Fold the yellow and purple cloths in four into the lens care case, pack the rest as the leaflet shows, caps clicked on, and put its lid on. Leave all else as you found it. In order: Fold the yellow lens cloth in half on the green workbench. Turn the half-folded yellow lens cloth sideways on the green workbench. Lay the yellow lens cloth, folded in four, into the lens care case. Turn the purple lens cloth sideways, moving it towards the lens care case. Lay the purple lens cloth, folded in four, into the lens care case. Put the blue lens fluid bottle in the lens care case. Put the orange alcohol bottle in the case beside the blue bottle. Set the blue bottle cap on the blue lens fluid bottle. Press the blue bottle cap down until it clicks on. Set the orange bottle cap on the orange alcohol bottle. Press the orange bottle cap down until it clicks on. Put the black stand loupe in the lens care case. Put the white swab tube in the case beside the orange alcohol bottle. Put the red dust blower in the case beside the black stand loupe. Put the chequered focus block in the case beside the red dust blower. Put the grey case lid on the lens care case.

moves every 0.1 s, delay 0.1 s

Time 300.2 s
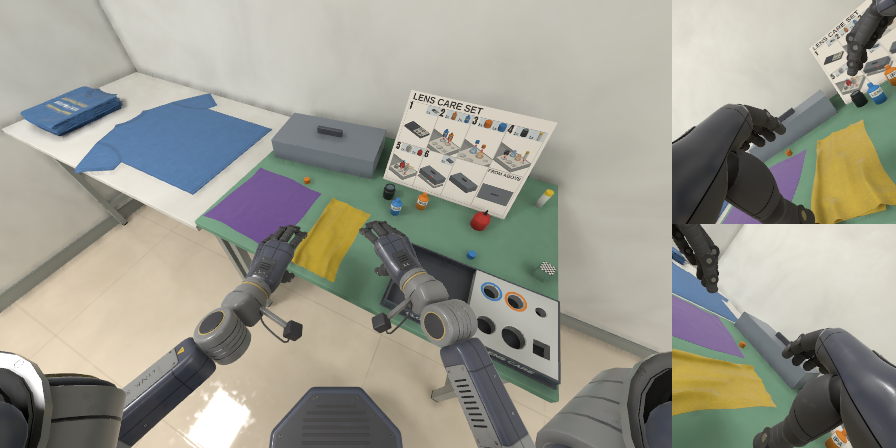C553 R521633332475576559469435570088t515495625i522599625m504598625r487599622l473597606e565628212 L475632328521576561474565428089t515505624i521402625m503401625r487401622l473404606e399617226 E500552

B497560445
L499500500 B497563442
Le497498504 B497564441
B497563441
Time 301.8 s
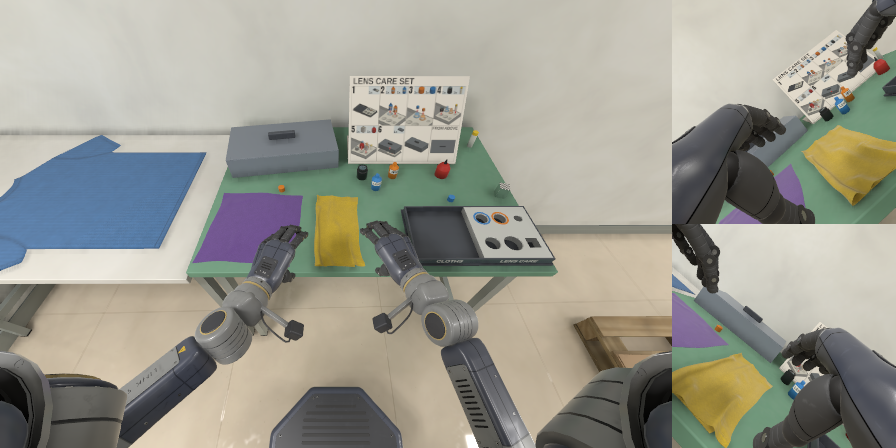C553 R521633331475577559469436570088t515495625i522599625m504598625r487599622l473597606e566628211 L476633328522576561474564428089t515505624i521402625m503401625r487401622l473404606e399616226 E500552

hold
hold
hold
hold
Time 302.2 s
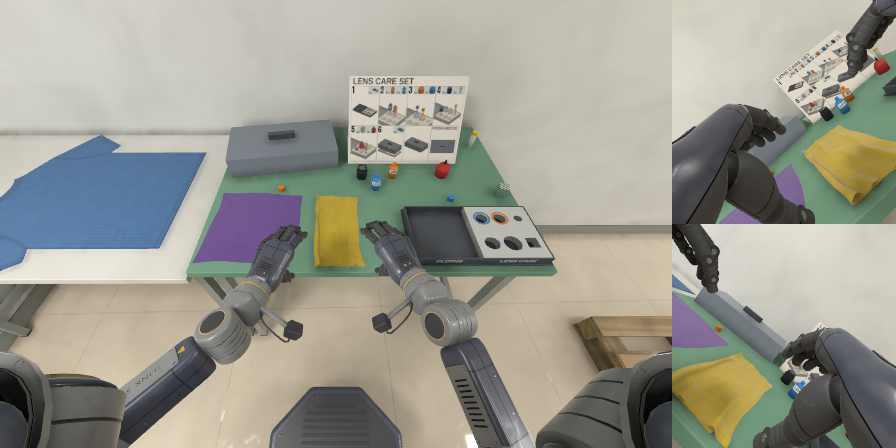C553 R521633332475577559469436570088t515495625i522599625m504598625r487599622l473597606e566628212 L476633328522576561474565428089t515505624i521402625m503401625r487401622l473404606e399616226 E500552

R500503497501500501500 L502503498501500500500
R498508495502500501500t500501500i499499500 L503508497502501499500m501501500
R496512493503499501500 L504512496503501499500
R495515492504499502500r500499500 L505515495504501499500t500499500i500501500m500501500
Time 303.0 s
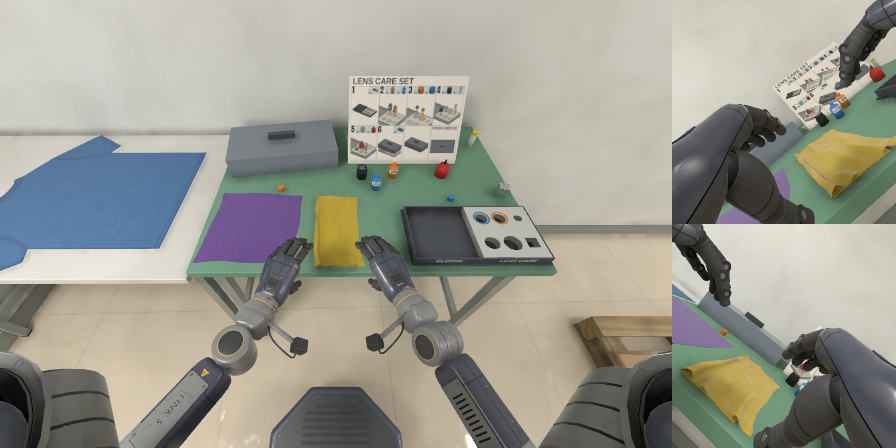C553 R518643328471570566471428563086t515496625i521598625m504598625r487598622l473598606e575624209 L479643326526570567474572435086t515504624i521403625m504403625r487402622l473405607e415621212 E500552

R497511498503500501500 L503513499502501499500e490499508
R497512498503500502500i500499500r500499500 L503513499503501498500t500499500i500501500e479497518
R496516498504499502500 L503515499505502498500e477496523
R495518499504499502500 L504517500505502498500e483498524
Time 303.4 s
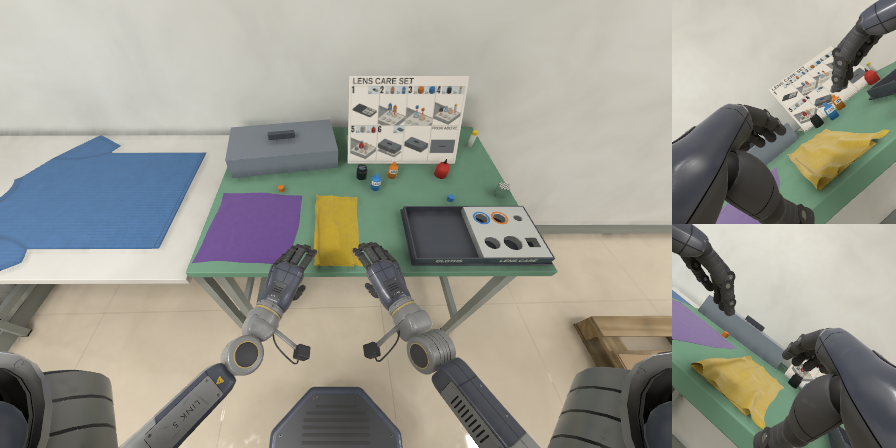C553 R516649327469565569473424559086t515496625i521597625m504597625r487597622l472598606e580623212 L481650326529566569474575439085t515503624i521403625m504403625r487402622l473405607e408620218 E500552

R495519500504500502500 L505518501504501498500
R496519502503500501500 L505518503503501499500
R495519504503500501500 L505518506503501499500
R495518506503500501500 L504518508503501499500
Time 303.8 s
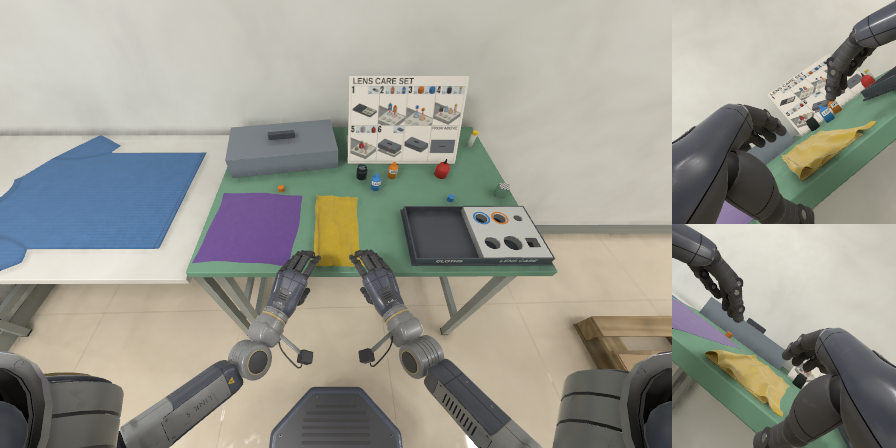C553 R514657328467562572474421556086t515496625i521597625m504597625r487597622l472598606e581624216 L483657327532562572475579444085t515503624i521404625m504403625r487402622l473405607e406621225 E500552

R496518508502500501500 L503518509503501499500
R498518508502500501500 L502518510502501499500
R499517508502500501500 L502518510502501499500
R500516508502500501500 L501516509
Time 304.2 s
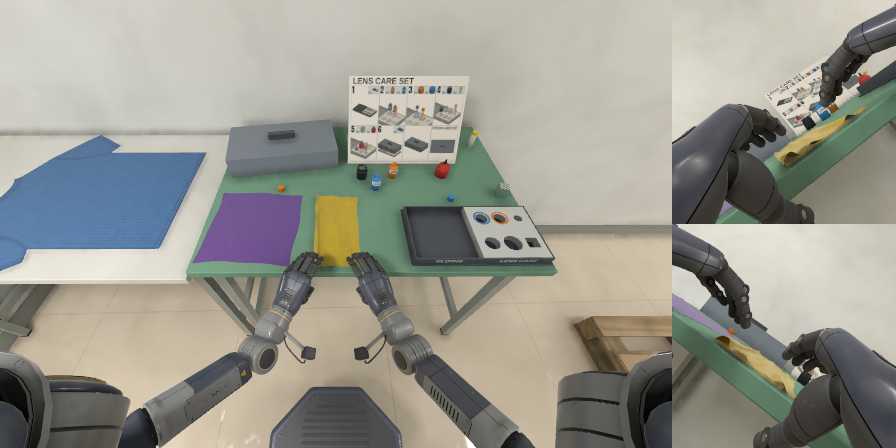C553 R513665332466558574476419553086t515496625i521597625m504597625r487597622l472598606e579627222 L484665332534558574475581447085t515503624i521404625m504403625r487402622l473405607e408624233 E500552

R500515509 L500514509
R500512508 L499512508500500500500
R500509507 L500510507
R500506504 L500506504
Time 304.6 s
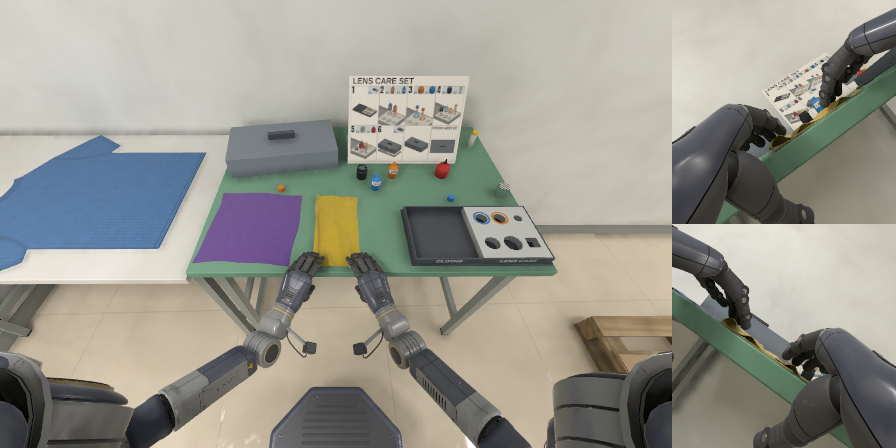C553 R513672336466557575476418552086t515496625i521597625m504597625r487597622l472598606e574630227 L485672336535558574475582448085t515503624i521404625m504403625r487402622l473405607e412626238 E500552

R500502501 L500502501
hold
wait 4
L500499500
hold
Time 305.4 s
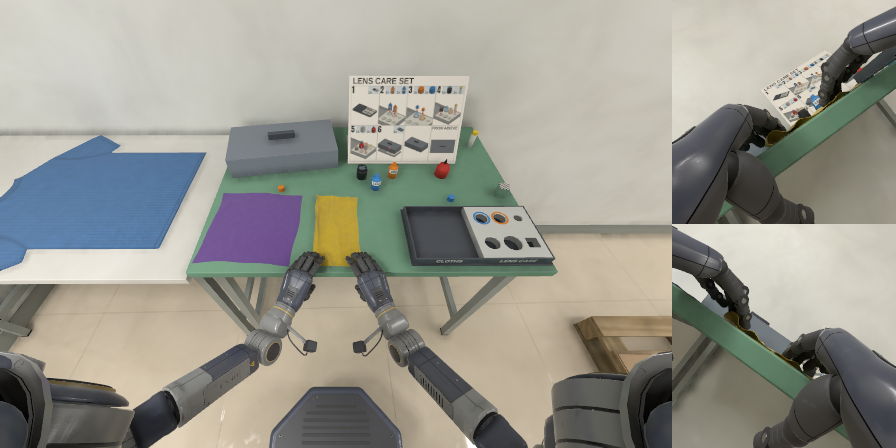C553 R513672337466557575476418552086t515496625i521597625m504597625r487597622l472598606e574630228 L485672337535558574475582448085t515503624i521404625m504403625r487402622l473405607e412627239 E500552

hold
R500501499 L500501499
R499502499t500502500i500498500m500497500r500498500l500499500 L500502499t500498500i500502500r500503500l499500500
Rt500504501m500499500r500494500l500495502 L500501498501500499500m500502500l500499500
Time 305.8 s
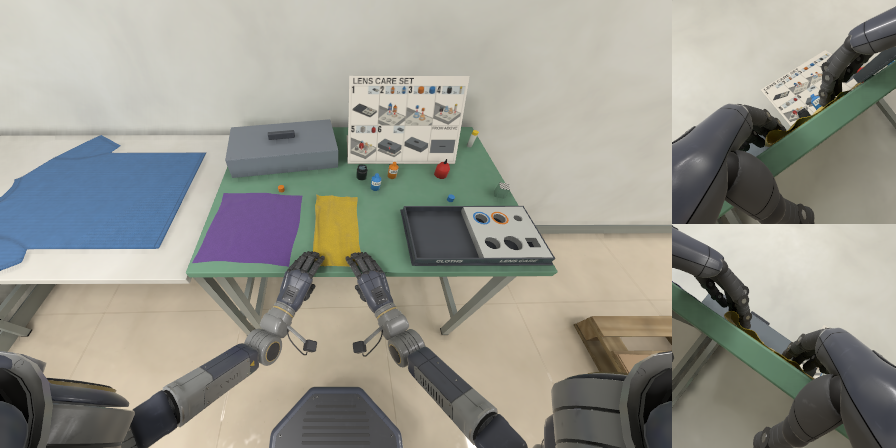C553 R513673337466557575476418552086t515496625i521597625m504597625r487597622l472598606e574630228 L484673337535558574475582448085t515503624i521404625m504403625r487402622l473405607e412627239 E500552

R500500498t500502500i500496500m500497500r500497500l500501500 L500499498t500497500i500503500m500504500l500501500
R500499498t500502500i500497500m500499500r500496500l500496502 L501498498t500495501i500504501m500502501r500506500l500503501
R500498498t500506500i500495501m500498500 L501498498t500496500i500504500m500503500r500502500l500502501
R499498498t500503499i500495500m500495500l500498501 L501498498t500496500i500503500m500501500r500506500l500503502
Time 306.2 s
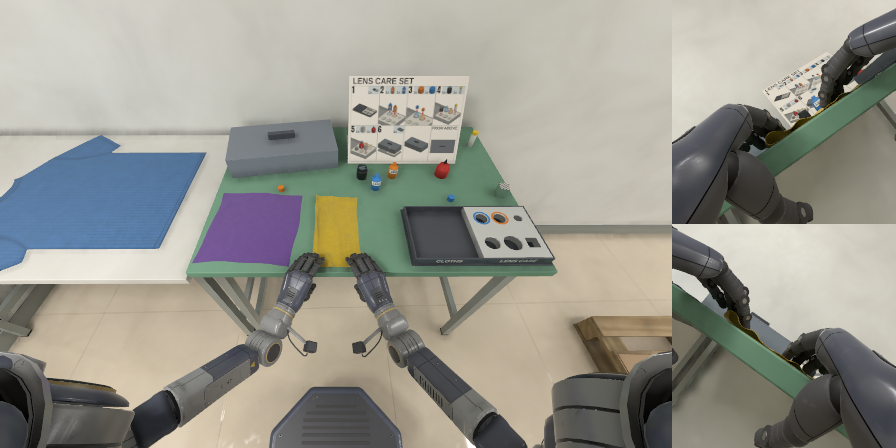C553 R512672337466557575476418552081t515500625i521595625m504596625r487593622l472595607e574630228 L485672337535557574476582449078t515499625i521407625m504405626r488408622l473407608e412627239 E500552

R499498498t500503499i500494500r500497500l500497501 L501498498t500493500i500505500m500502499
R499498498t500502500m500495500 L500498498t499500500i500502500
R500498498t500503500i500497500m500499500r500495500l500495501 L500498498t500495500i500504500m500502500r500504500l500503501
R500498498t500508501i500495501m500497500l500496501 L500498498t500499500i500504500m500504501r500501500l500501500
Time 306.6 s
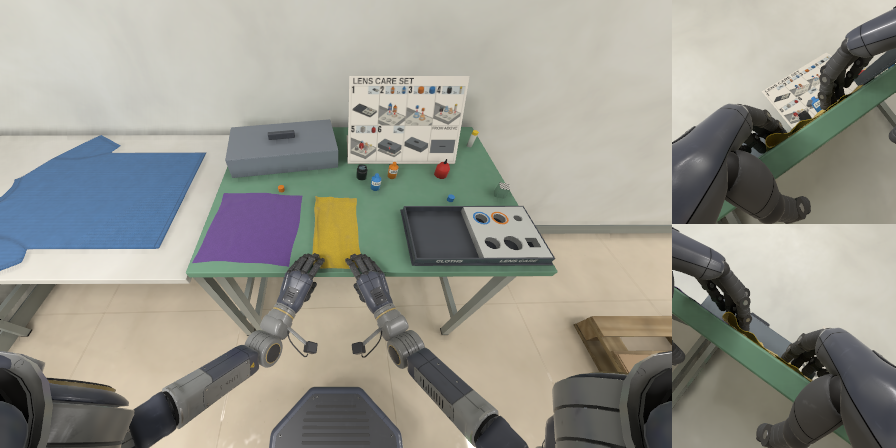C553 R512672336466557575476418552073t515504624i520591625m504592625r487589622l472591608e574630227 L485672336535557574476582449071t515494625i521410625m504408625r488412622l473410609e412626239 E500552

R499498498t500504500i501493501m500495500r500496500 L501497498t500497500i500506501m500505501r500503500l500503500
R499498498m500495500r500498500 L501497498i500504500m500505500
R500498498t500502500m500495500r500497500l500497500 L500498498t500497500i500505500m500505500r500503500l500503500
R500498498i500496500m500495500 L500498498m500505500
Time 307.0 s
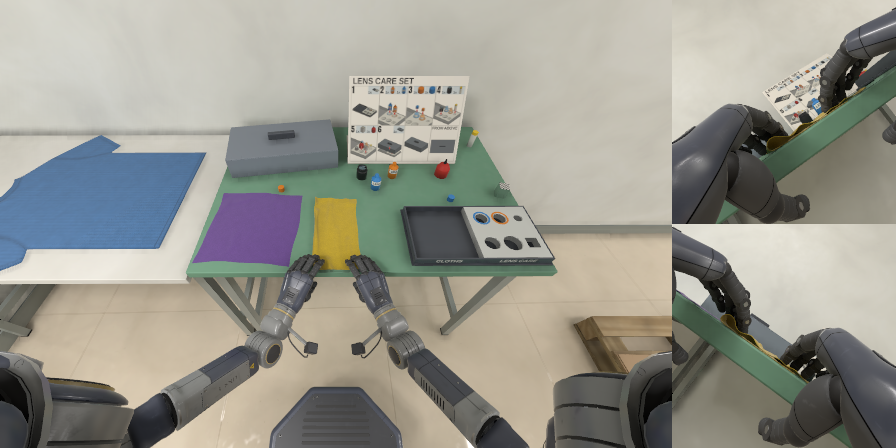C553 R512671336466557575476418552064t515509625i521588626m504588625r487585622l472587609e574630227 L485671336535557574476582448063t515491625i521414625m504413625r488415622l473413609e411626238 E500552

R499498498t500504500m500495500r500496500l500496500 L501498498t500496500i500502500m500501500r500504500l500504500
R499498498i500496500m500495500 L501498498t500498500i500503500m500503500l500502500
R500498498t500503500i500496500m500495500r500496500l500497500 L501497498t500498500i500502500m500501500r500505500l500504500
R500498498t500503500i500496500m500495500 L500497498t500493500i500505500m500503500r500504500l500503500
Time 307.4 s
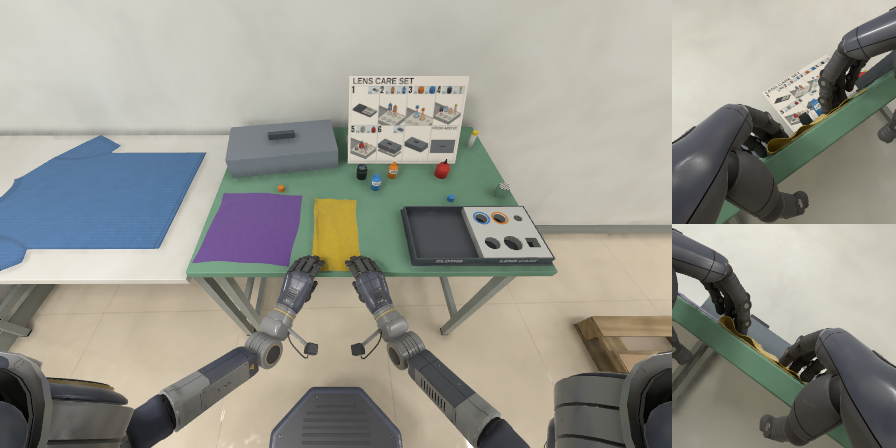C553 R511670335466557575476418552056t515513625i521584626m504584626r487582622l472583609e575630226 L485670335535557574476582448056t515488625i521417625m504416625r488419622l473417609e411626238 E500552

R500498497t500504500i500495500m500495500r500496500l500496500 L500498498t500496500i500505500m500505500r500504500l500504500
R499498497m500495500 L501498498t500496500i500505500
R499498498t500504500i500495500m500495500r500496500l500496500 L501498497t500497500i500505500m500505500r500503500l500503500
R500498498i500495500m500494500 L501498497t500499500i500501500m500501500r500504500l500504500
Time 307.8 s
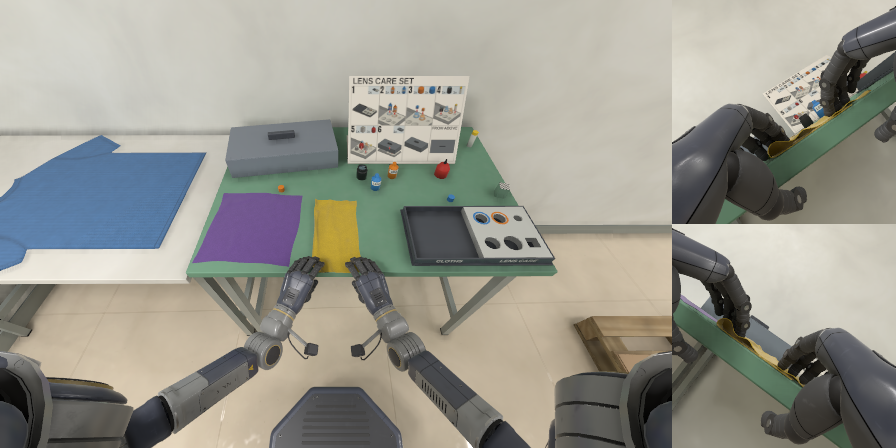C553 R511669334466557575476418552049t515516625i521580626m504580626r487577622l472579609e575630225 L486669335535557574476582449047t515483625i521422625m504421626r488423622l473421609e411626237 E500552

R500498498t500504500i500495500m500494500r500496500l500496500 L501498498t500495499i500503499m500502499r500504500l500504500
R499498498t499500500i500497500m500497500r500496500 L500498499t500498500i500503500m500504500
Rt500505499i500496499m500497499r500495500l500496500 L500497499t500497500i500502500m500501500r500503500l500502500
R500499499t500502500i500496500m500496500r500499500l500499500 Lt500493499i500504500m500502500l500502500
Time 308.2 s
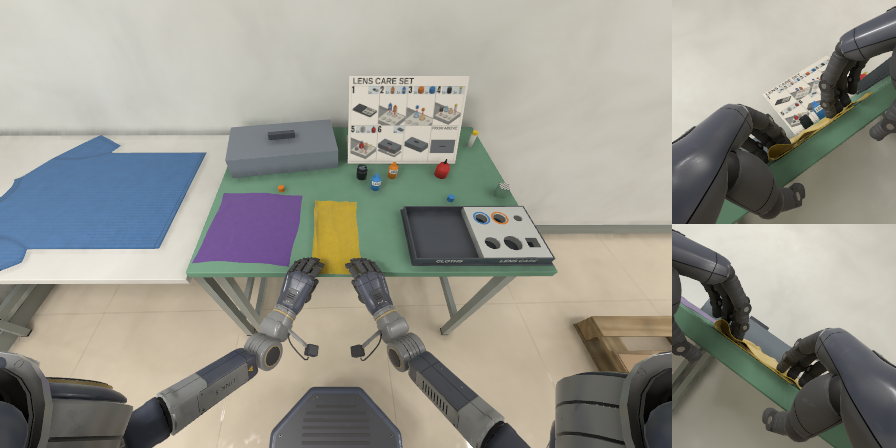C553 R511668334466557575476418552042t515519625i521576626m504576626r487573622l472575609e576629225 L486668334535557574476582448040t515480624i521425625m504425625r488427622l473425609e410626237 E500552

Rt500505499i500496499m500497499r500497500l500497500 Lt500499500i500501500l500502500
R500500499t500509498i500494499m500496499r500497500l500497500 Lt500495499i500503500m500503500r500502500l500503500
Rt500499500i500498500m500498499r500501500l500501500 Lt500503500i500501500r500498500l500498500
Ri500498500m500498500r500503500l500503500 Lt500497500i500502500m500501500r500502500l500502500
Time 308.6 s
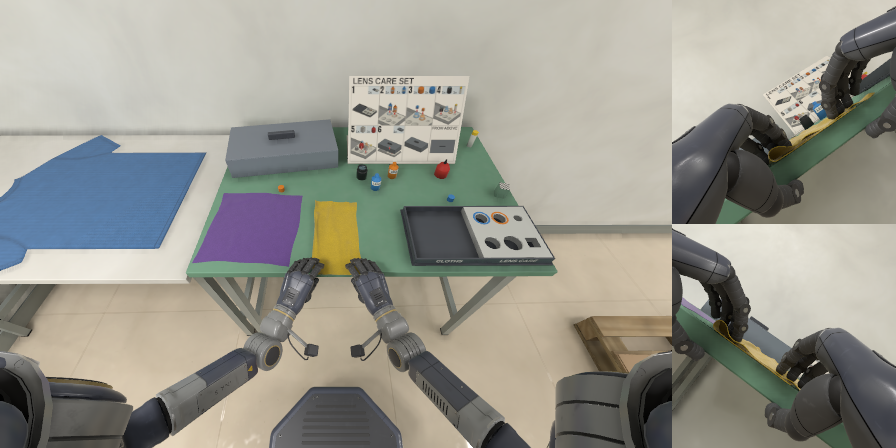C553 R511668334466557575476418552032t515527623i521573625m504573625r487571622l472572609e576629225 L486668334535557574476582449033t515476624i521428625m504427625r488430622l473428609e410626237 E500552

Lt500503501i500500501m500501500r500498500l500497500
Rm500498500r500501500 Li500500501
R500501499499500500500 Li500501500
Rt500501500i500497500m500497500r500498500l500498500 L501500499499500501500t499500500i500502499m500502500r500501500l500501500
Rt500503500m500498500r500494500l500495500 L501499498t500499500i500503499
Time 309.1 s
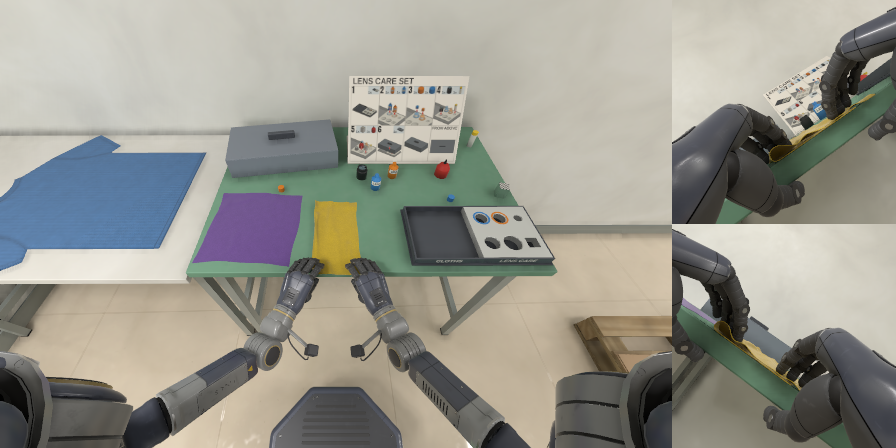C553 R511668334466557575476418552037t515521624i521574626m504574626r487573622l472575609e576629225 L486668334535557574476582449036t515478625i521427626m504427625r488428622l473425609e410626237 E500552

R500500499t500501500i500498500r500498500l500499500 Lt500498500i500504500r500503500
R499499498t500501500r500496500l500496500 L500499498t500497500i500502500r500505500l500505500
R499499498t500505499i500495499m500497499r500496500 L501498498t500499500r500502500l500502500
R500499498t500504500i500494499m500494499r500497500l500498500 L501498498t500498500i500502500r500504500l500505500
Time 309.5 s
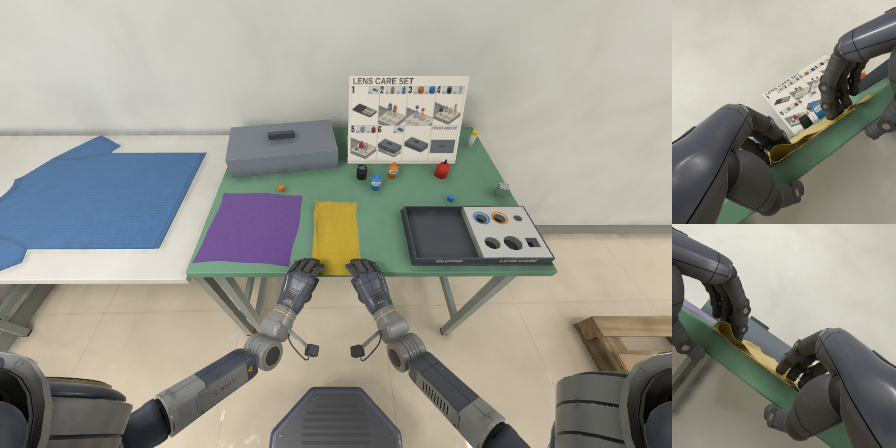C553 R511668333466557574476418552035t515523624i521573626m504573626r487570622l472572609e576629225 L486668334535558574475582448033t515476625i521429626m504428625r488431622l472428609e410625236 E500552

R500498498t500502500i500497500m500498500r500497499l500498500 L501498498t500494498i500505499m500502499l500504500
Rt500498501i500499500e504499502 L500498498t500496500i500505500m500505500l500503500
R500499498t500503500i500495500m500495500r500497500l500497500 L500498498t500496500i500506500r500502500l500502500
R500498498r500497500 L501498498m500504500
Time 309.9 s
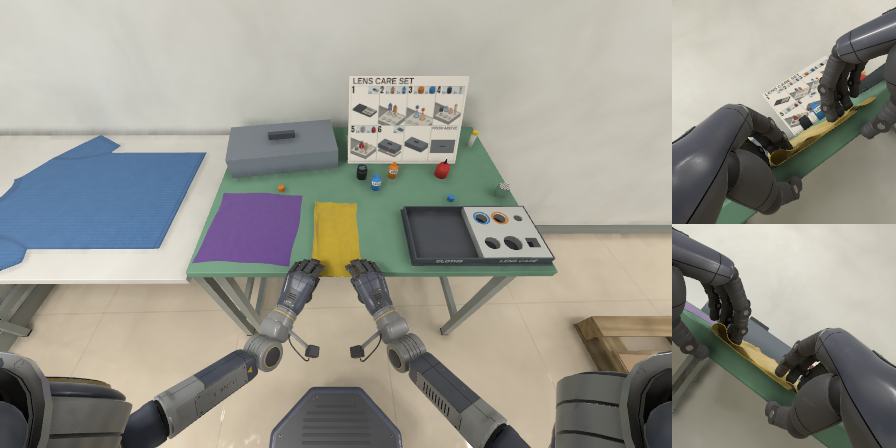C553 R511667333466558574476418552029t515526624i521570625m504571626r487567621l472569609e577629225 L486667333535558574475582448025t515472624i521432625m504431625r488435622l472433609e410625236 E500552

R499498498t500505500i500495500m500494500r500496500l501496500 L501498498t500499500i500502500m500501500r500504500l500504500
R499498498t500504500i500494500m500494500r500497500 L500498498t500495499i500505499m500502500r500505500l500505500
Rt500501499i500498499m500498499r500496500l500496500 L500498498t500496500i500506499m500505500r500503500l500503500
R500499498t500506499i500495499m500496499r500496500l500496500 L501498498i500505500
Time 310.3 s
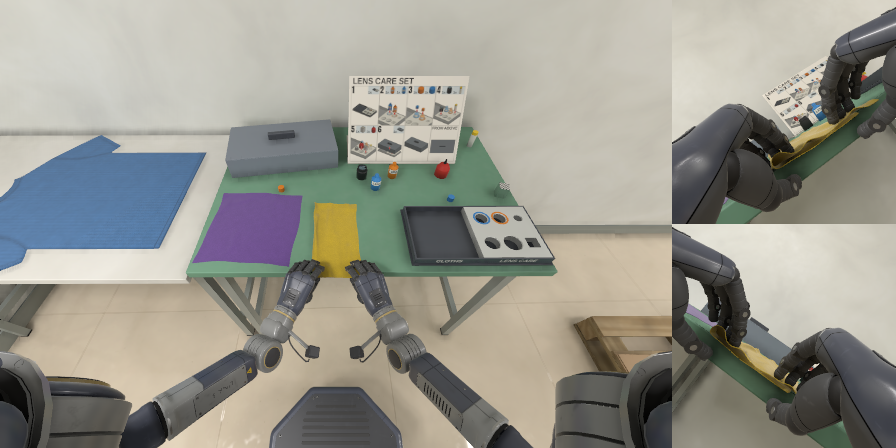C553 R510666333466557574476418552020t515531624i521565626m504565626r487563622l473564609e577629224 L486666333535558574475582448018t515469624i521436626m504435625r488439622l472437609e409625235 E500552

R500499497t499503500i500494499m500493499 L501498498t500498501i500505500m499505500r500502499l500502500
R499498498t499502501i500496500m500495500r500497500 L501498498t499500500i500501500m499500500r500504499l500504500e501500497
R499498498t500502501i500495500m500494500r500496500l500498500 Lt500495498i500504498m500502499r500505500l500505500e501500497
Rt500503500i500495500m500494499l500498500 L501498498t500496500i500504500m500505500r500502500l500502500
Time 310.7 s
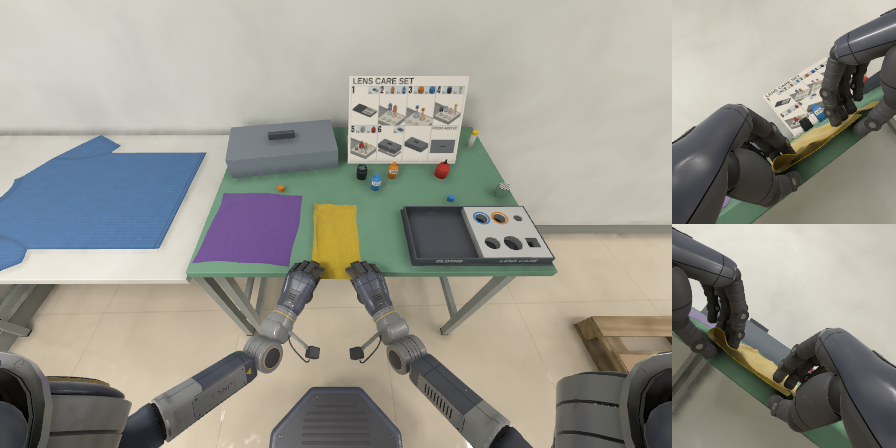C553 R510665332466557574476418552013t515534624i521562625m504562626r487559622l473561609e577628224 L487665332535558574475582448012t515466625i521439626m504439625r488441621l472439609e410625234 E500552

R500499498t500505500i500495500m500493499r500497500l500497500 Lt500496499i500504499m500502499r500503500l500503500
R500499498t500505500i500494500m500493499r500494500l500495500 L500498498t500503501i500500501m500500501r500501500l500501500
R499499498t500504500i500493499m501493499r500494500l500495500 L500498498t500497501i500506500m500505500r500505500l501505500
Rt500505500i499492499m501492499r500494500l500494500 Lt500498501i500505500m500504501r500505500l501505500
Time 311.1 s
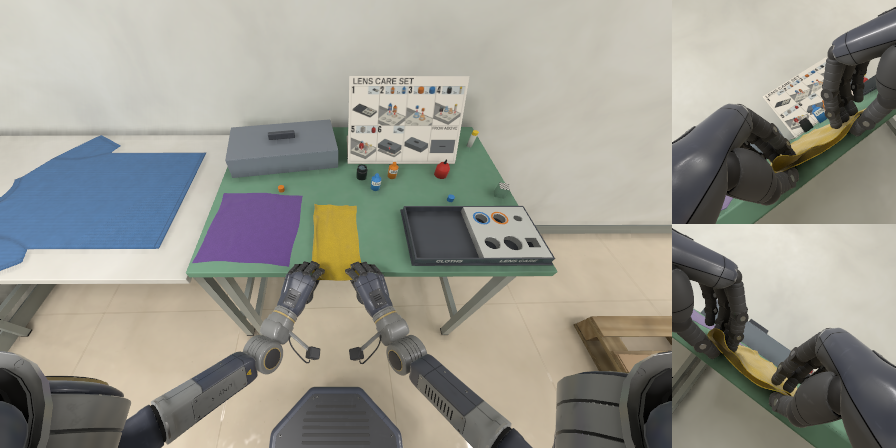C553 R510665332466557574476418552005t515538624i522558626m503558626r487555622l472557609e578628223 L487665332535558574475582448006t515463624i521442625m504441625r488445622l472443609e410625234 E500552

Rt500506500i499492499m501492499r501493499l500494500 Lt500495500i500507499m500506499r500505500l500505500
Ri499492499m500497499l500495500 L500500499t500493499i500508498m500506499r500505500l500505500
Rt500507499i500496499 Lm500506499
Rt500508497i500493497m500494497r501497498 Lt500493499i499503499m500506499
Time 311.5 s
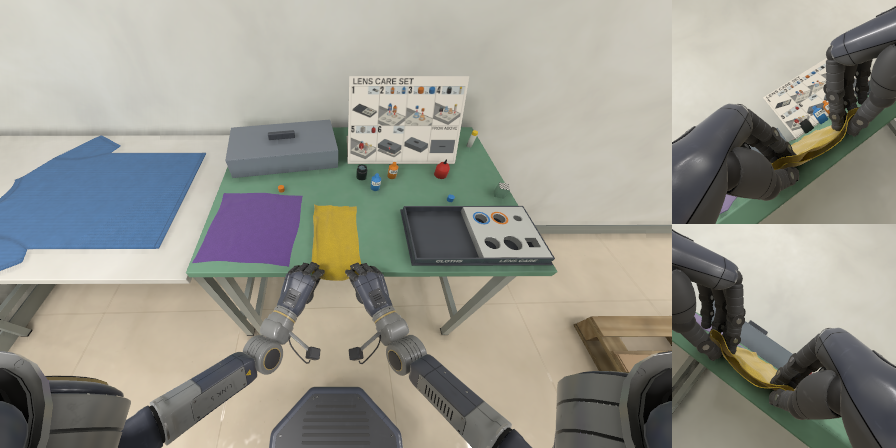C553 R510664332466557575476418552000t515539626i521554627m504555627r487551623l472550610e578628223 L487664332535557574475582448000t515461625i522446626m504446626r487450622l472449609e409625234 E500552

Rt501513495i499490496m500492497r501496498 Lt500496499m501503499
Rt501517493i499487495m501491496r501495498 Lt500491497i499506498m501504498
Rr500496498 Lt501485495i499510497m501505497
Lt501482493i499511496m500506497
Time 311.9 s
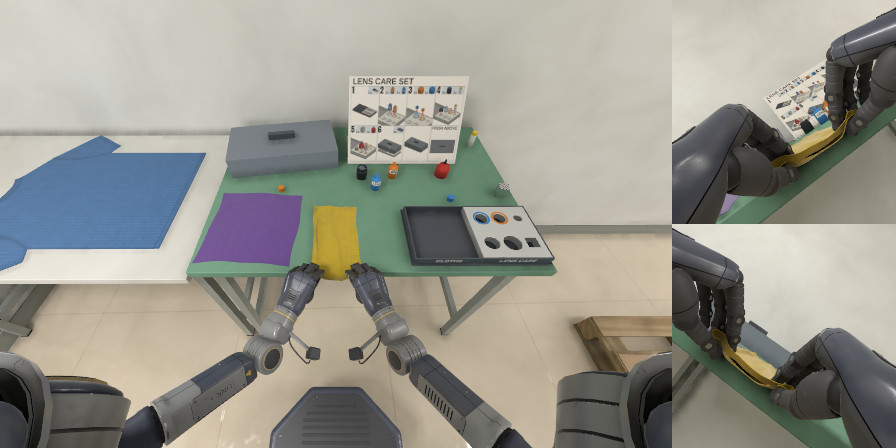C553 R510664332466557575476418552000t515541625i522554626m504555627r487550623l472549609e578628223 L487664332535557574475582448000t515461625i521446626m504447626r487451622l472451609e409625234 E500552

Ri498488496
Li499511496
hold
Rr501497499
hold
R501501500 L499500500
R501498499498500499500 L499496500
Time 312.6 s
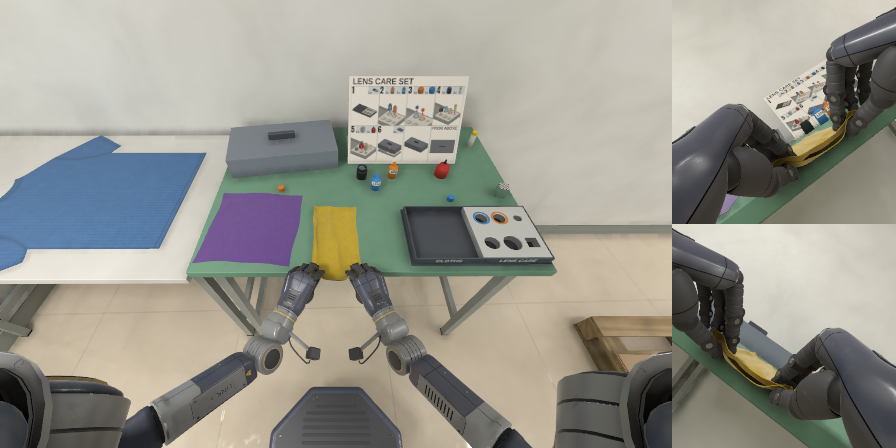C553 R510664332466557575476418552000t515541625i521553627m504554627r487549622l472549609e578628223 L487664332535557574475582448000t515460625i522447626m503447626r487451622l472451609e409625234 E500552

R501492500497499499500 L500490500499501501500
R501486501497499499500 L500485501498501501500
R500482502497500498500 L500482502497501501500
R499480503497500498500r500499500 L500480503496501502500
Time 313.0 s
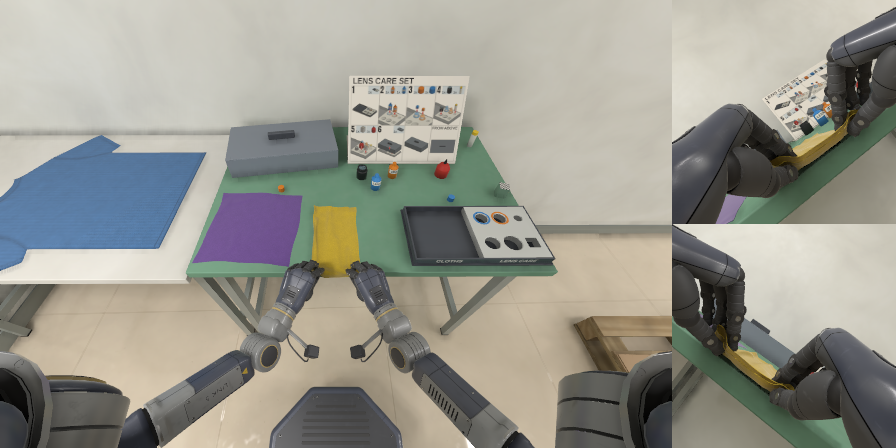C553 R510661331466560572475420555000t515541625i521553627m504552626r488547621l472549609e578627221 L487660332535559573474581447000t515460625i522446627m503448626r488453622l472451609e408624232 E500552

R500479504497499499500 L500479503496501502500
R500479504497499499500 L500480504497500502500
R501480504497499498500 L500481505497500502500
R500480504497499498500r500499500 L500481504497501501500
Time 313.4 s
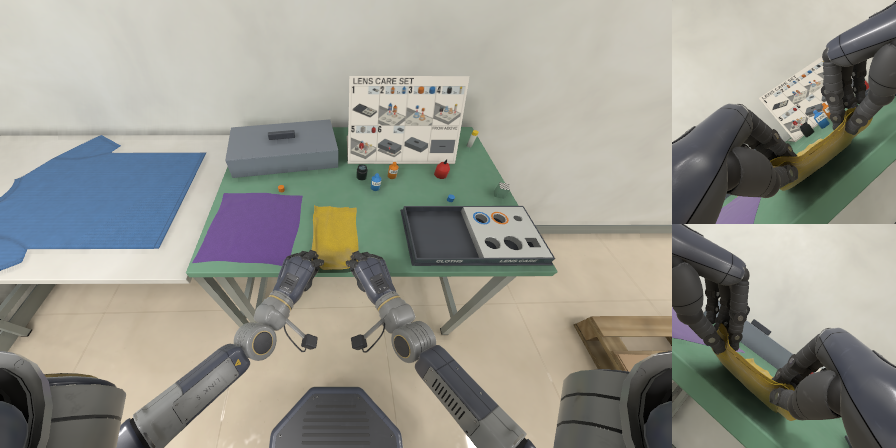C553 R510652333467565569472424558000t515541625i521553627m504552626r488546621l472549609e576627219 L487652333534564569471576442000t515460625i522446627m503448626r488453622l472451609e411624227 E500552

R500482504497500498500 L501482503497501501500
R500485504497500499500 L501484503497501501500e547511477
R500486504497500499500 L500484504498500501500e545509484
R500485504497500499500 L500484505498500502500e539507493
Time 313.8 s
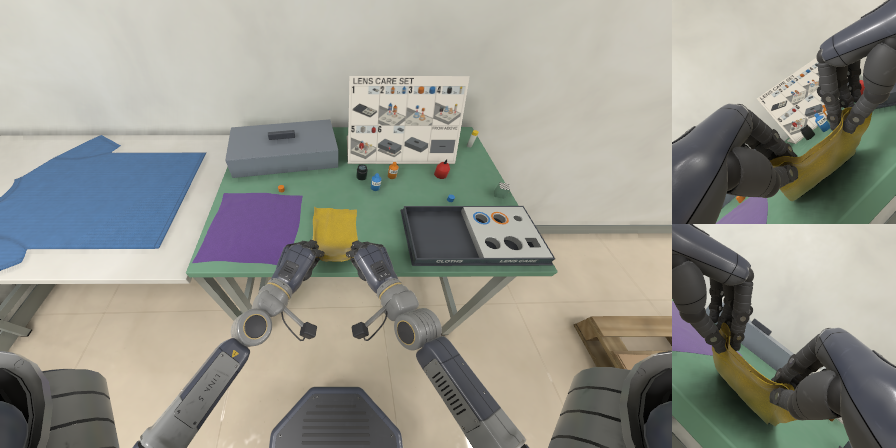C553 R510645335468569565470428562000t515541625i521553627m504552626r488545621l472549609e571629218 L488644335534568565469573439000t515460625i522446627m503448626r488453622l472451609e425628218 E500552

R499482506497499498500 L499482507497500502500e531506501
R499481506497499498500 L498481507496500502500
R500481507497500498500 L499481507496501502500
R500481507497500498500 L499481507496501502500
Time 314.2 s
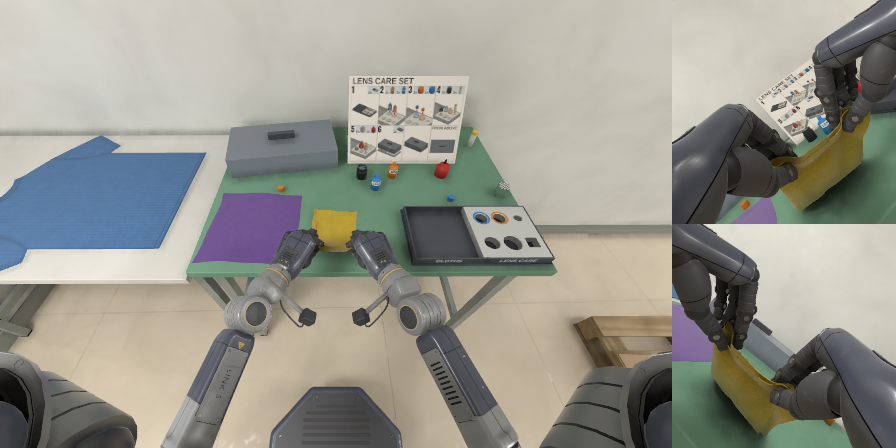C553 R510636338469573561467432566000t515541625i521553627m504552626r488545621l472549609e563632221 L487636338531573561466569436000t515460625i522446627m503448626r488453622l472451609e440632220 E500552

R500480506496499498500 L499481506497500501500
R500481505496499498500 L500480505497500501500
R500481505497500499500 L500481505496501502500
R500480506497500499500 L500481505497501502500
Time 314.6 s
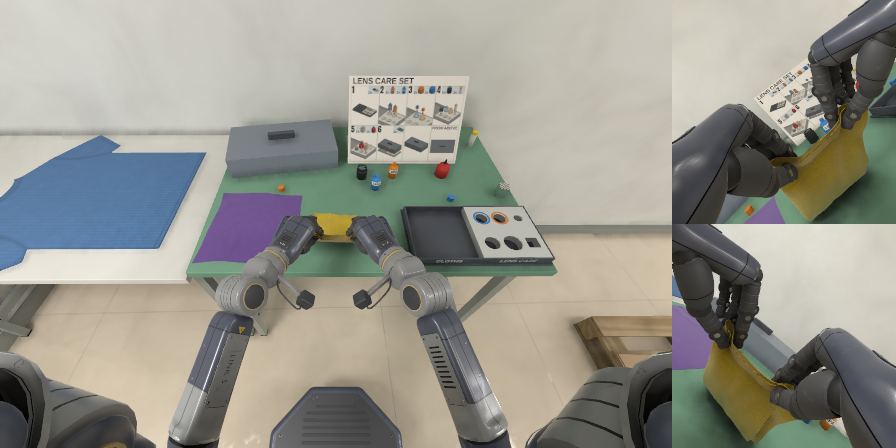C553 R510629341471577557464436569000t515541625i521553627m504552626r488545621l472549609e559633226 L487629341530576557464565433000t515460625i522446627m503448626r488453622l472451609e443633225 E500552

R500480505496499498500 L500480505497500502500
R500481504497499498500 L500480504497500502500
R500481504497500498500 L500480503497501502500
R500480503497500498500 L500480502497501502500
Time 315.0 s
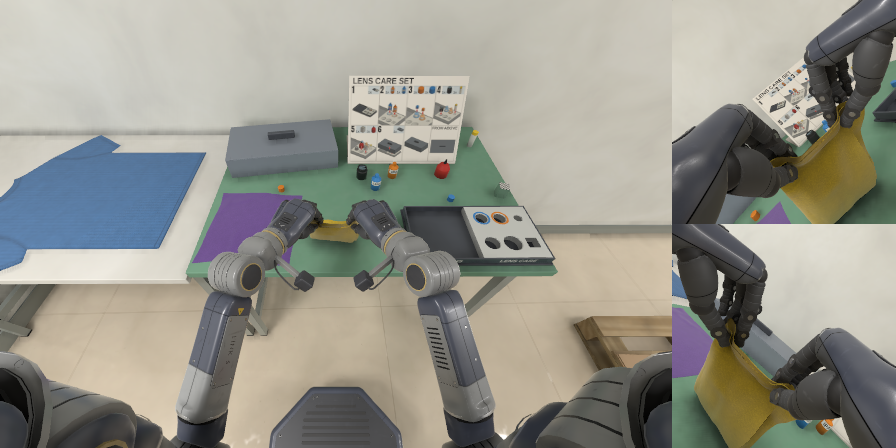C553 R510621343472581552462441571000t515541625i521553627m504552626r488545621l472549609e553635235 L487620343528580553462560430000t515459625i522446627m503448626r488453622l472451609e445635235 E500552

R500480503498499499500 L500480502497500501500
R500480503498499499500 L500480502498500501500
R500480502498499498500 L500480503498501501500
R500480502498500498500 L500480503498501501500
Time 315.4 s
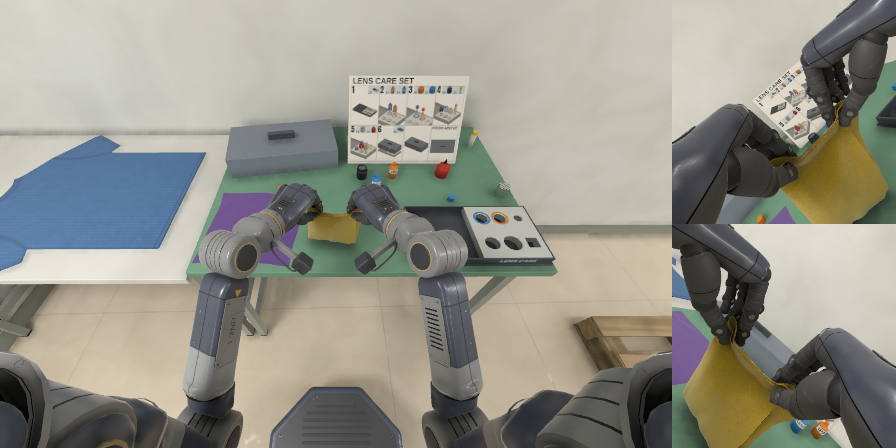C553 R510612345474583549461445573000t515541625i522553627m504552626r488545621l472549609e547635245 L487612345527583549460556427000t515459625i522446627m503448626r488453622l472451609e447635245 E500552

R500480503497500499500 L500480502498501502500
R500480502497499499500 L500480501498501502500
R500480502498499499500 L500480501498501501500
R500480502498499499500 L500480502497500501500e510492527
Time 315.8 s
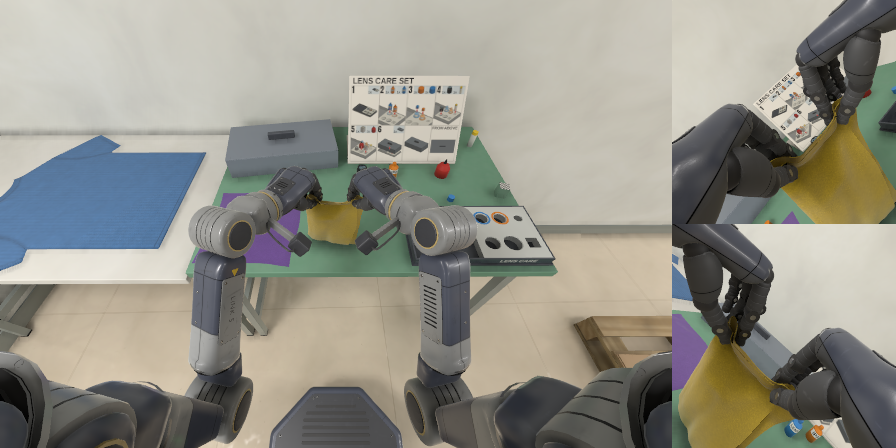C553 R510604346475586545459449575000t515541625i522554627m504552626r488545621l472549609e541632256 L487603346526585546458553426000t515459625i522446627m503448626r488453622l472451609e450633257 E500552

R500480501498499498500 L500480502497500501500
R500480501498500498500 L501480501498501502500
R500480501497500499500 L500480500498501502500
R500481501498499499500 L500481500498501501500
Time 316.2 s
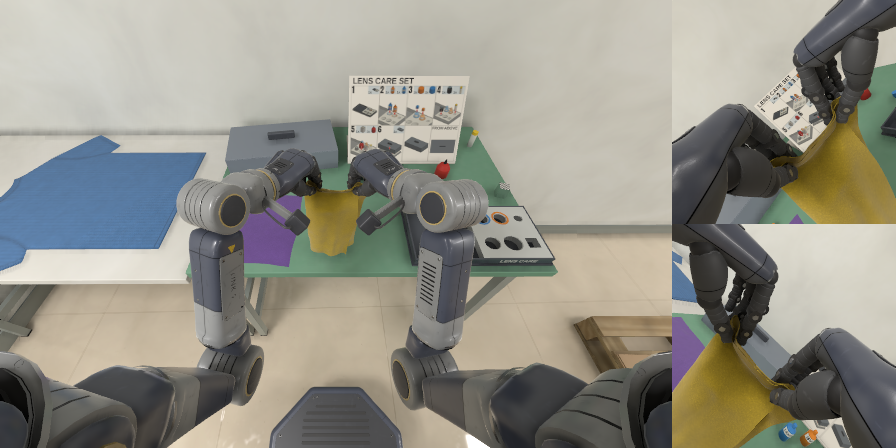C553 R510595347477588542457452576000t515541625i522554627m504552626r488545621l472549609e536628267 L487595347524587542456549425000t515459625i522446627m503448626r488453622l472451609e454629269 E500552

R500482501498499499500 L500482500498500501500
R500485500 L500485500498500501500
R500489499499500499500 L500489499
R500493499 L500493499
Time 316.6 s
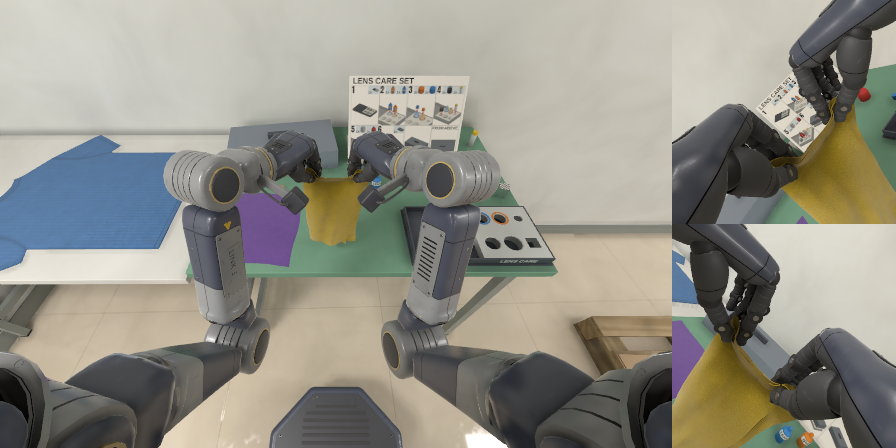C553 R509588348477589539456455578000t515541625i522554627m504552626r488545621l472549609e533623276 L487587347523589539455546423000t515459625i522446627m503448626r488453622l472451609e456624278 E500552

hold
hold
hold
hold
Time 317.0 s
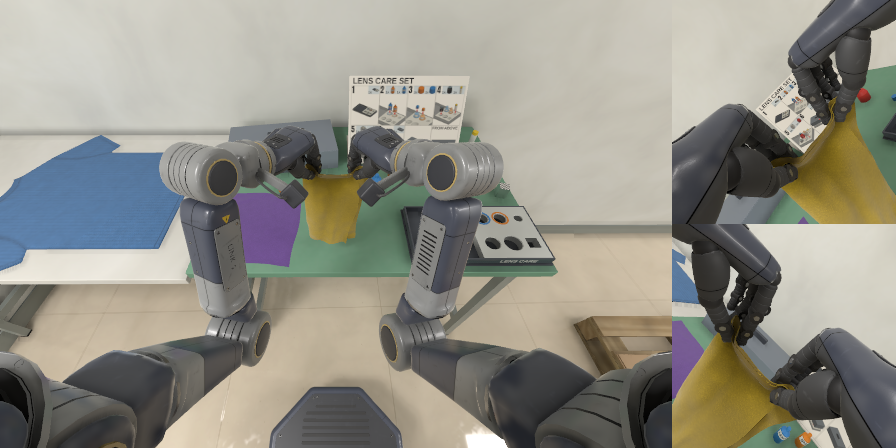C553 R509586348478590538455456578000t515541625i522554627m504552626r488545621l472549609e532621278 L487586347523589539455545423000t515459625i522446627m503448626r488453622l472451609e456623280 E500552

hold
hold
hold
hold
